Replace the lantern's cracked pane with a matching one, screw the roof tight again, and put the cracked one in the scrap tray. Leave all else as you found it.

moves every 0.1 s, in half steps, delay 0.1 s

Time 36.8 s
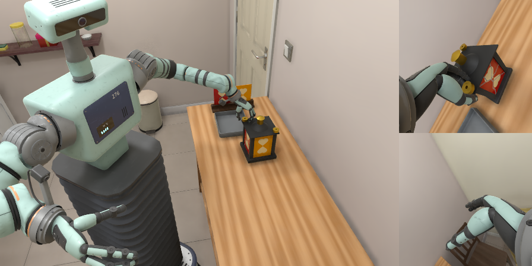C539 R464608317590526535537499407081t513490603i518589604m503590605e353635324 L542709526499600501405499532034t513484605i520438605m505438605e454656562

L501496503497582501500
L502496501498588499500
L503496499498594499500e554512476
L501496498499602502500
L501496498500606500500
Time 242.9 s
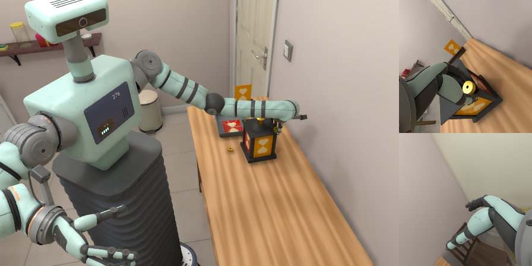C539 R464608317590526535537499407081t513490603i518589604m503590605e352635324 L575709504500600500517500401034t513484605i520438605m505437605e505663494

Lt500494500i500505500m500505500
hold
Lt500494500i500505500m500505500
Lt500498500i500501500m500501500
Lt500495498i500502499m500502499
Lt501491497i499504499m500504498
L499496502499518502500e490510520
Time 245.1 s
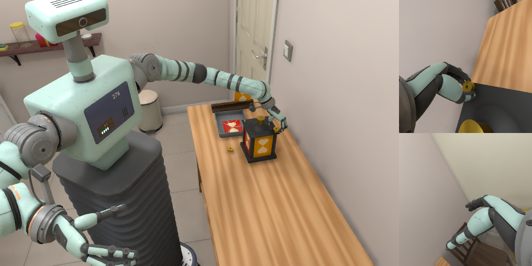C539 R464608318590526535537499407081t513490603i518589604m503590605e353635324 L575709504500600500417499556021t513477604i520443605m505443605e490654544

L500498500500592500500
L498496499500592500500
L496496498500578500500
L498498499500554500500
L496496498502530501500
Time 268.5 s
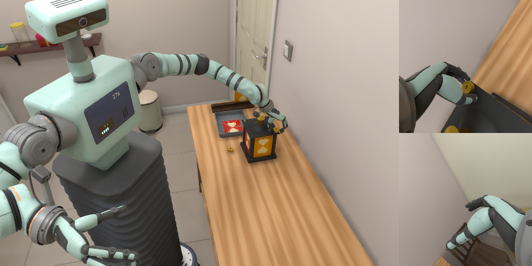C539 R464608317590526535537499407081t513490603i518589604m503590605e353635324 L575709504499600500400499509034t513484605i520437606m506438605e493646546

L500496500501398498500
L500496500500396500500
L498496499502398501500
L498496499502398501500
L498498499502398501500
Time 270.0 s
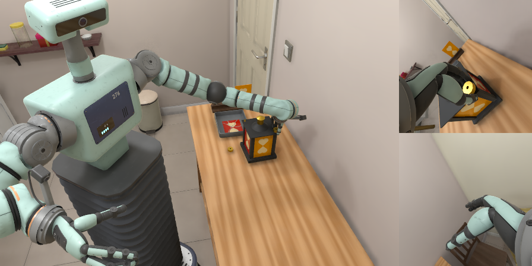C539 R464608317590526535537499407081t513490603i518589604m503590605e352635324 L575709504501600500513500401034t513484605i520437606m506438605e508657505

hold
Lt500495500i500505500m500505500
Lt500498500m500501500
Lt501494499i499504499m500503499
Lt501488497i499506498m499505498
Lt501487496i499506498
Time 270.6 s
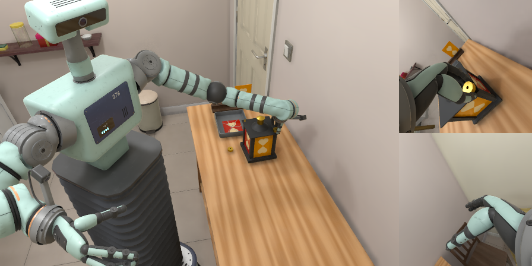C539 R464608317590526535537499407081t513490603i518589604m503590605e353635324 L575709504500600500513500401022t513478604i520444605m505443605e508657505

L497498501500502500500t501486496i499507498m500506498
L497496501500528500500
L499496502500568500500
L498496504500592500500
L496496503499602502500e468486605
L498498504499606502500
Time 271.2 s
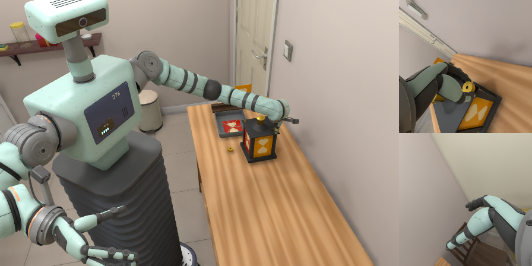C539 R464608317590526535537499407081t513490603i518589604m503590605e352635324 L575709504500600500470500405021t512477604i520444605m505443605e503660518

L498498504499606502500
L499498502500606500500
L499498502498606499500
L497498501497600501500
L497498501497594501500
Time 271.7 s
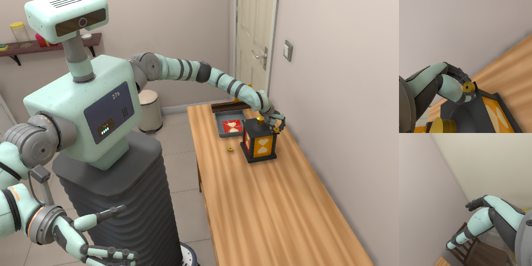C539 R464608317590526535537499407081t513490603i518589604m503590605e353635324 L575709504500600501403500475021t513477604i520444605m506443605e494650542

L499498502497584501500
L498498504497572501500
L498496504500566500500
L499498502500566500500
L501498503499574502500
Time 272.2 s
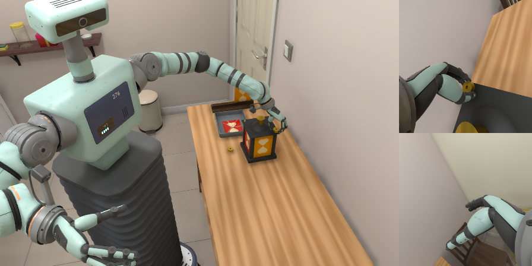C539 R464608317590526535537499407081t513490603i518589604m503590605e353635324 L575709504500600501413499550021t512477604i520444605m506443605e493643547

L500498504499584502500
L499498502498588499500
L499498502498588499500
L499496502500572500500
L498496499500550500500t500488497i499508498
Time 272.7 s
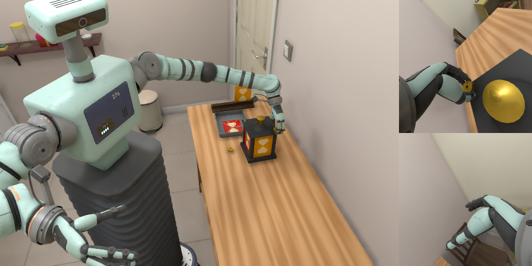C539 R464608317590526535536499407081t513490603i518589604m503590605e353635324 L575709504500600500473500596021t513477604i520444605m506443605e502649533

L497496501502526501500
L497496501503510499500
hold
hold
Lt500489497i499506498
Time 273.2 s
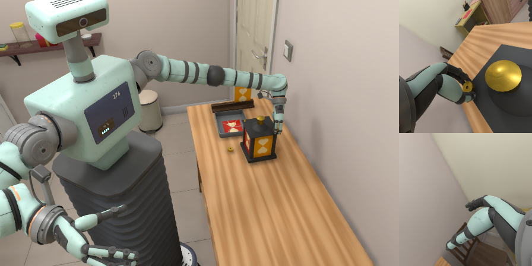C539 R464608317590526535537499407081t513490603i518589604m503590605e353635324 L575709504500600500498500600021t513477604i520444605m506443605e508647524

Lt500495499i500503499m500503499
Lt500501500i500499500m500499500
Lt500501500
Lt500501500i500498500m500498500
Lt500502500i500498500m500498500
Lt500504500i500496500m500496500
hold
Lt500503500i500497500
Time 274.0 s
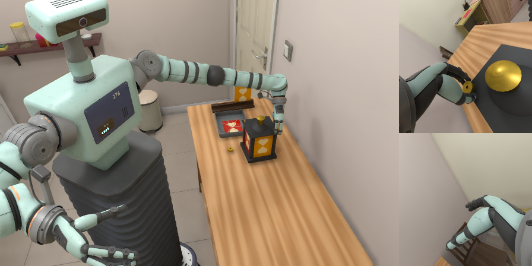C539 R464608317590526535537499407081t513490603i518589604m503590605e353635324 L575709504500600500497500600028t513481604i521441605m506440605e508647523

hold
L497498501500498500500i499499500
L499498502500470500500
L499496502500434500500
L496496500500412500500
L495496502499404497500
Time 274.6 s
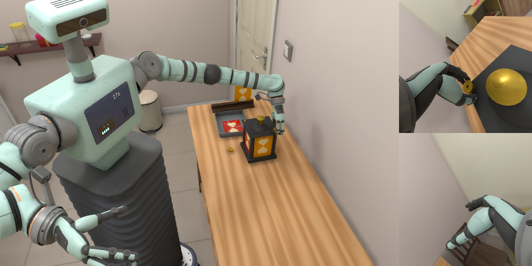C539 R465608317590526535537499407081t513490603i518589604m503590605e353635324 L576709504500600501473499596033t512484604i520438605m506438605e502649533

L496496500499412497500e469462558
L497496496496424498500
L498496495496434498500
L497498496498438499500
L498498499500438500500
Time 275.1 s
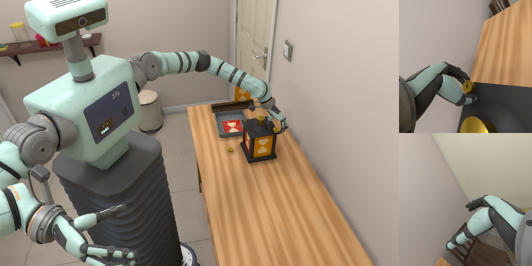C539 R464608317590526535536499407081t513490603i518589604m503590605e353635324 L575709504500600501413499550033t512484604i520438605m506438605e494641547

L499496502500432500500
L500494500501422498500
L500496500501412498500
L500496500501404498500
L498496499501400498500
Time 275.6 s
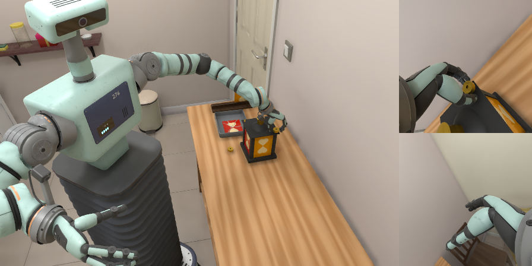C539 R464608318590526535536499407081t513490603i518589604m503590605e353635324 L575709504499600500402499482033t512484604i520438605m506438605e495645544

L498496499501398498500
L498498499500398500500
L497498501502400501500
L497498501502400501500
L496498498502418501500
